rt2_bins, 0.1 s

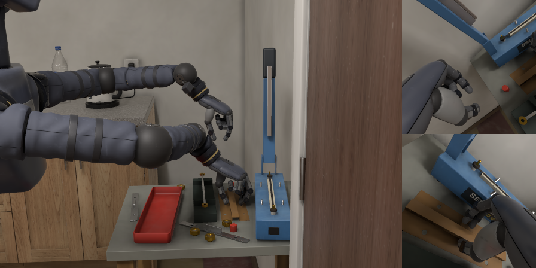R 625 83 16, 3 0 -100, 99 -16 3, 27, tips 15 26 124, 24 69 126, 7 68 125, -10 41 58, -22 40 54. L 621 275 152, 0 0 -100, -97 24 0, 10, tips 15 -29 124, 15 -65 125, 6 -43 75, -10 -40 66, -21 -39 60. Base. Camera 374 -1163 525, 13 96 -24, 99 -14 -2

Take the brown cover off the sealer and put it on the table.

0 128 128 128 128 128 128 165 128 128 128 128 128 128 128 128 128 128 128 128 128 128 129 128 128 128 128 128 128 224 128 128 128 128 128 128 128 128 128 128 128 128 128 128 128 128 128 128
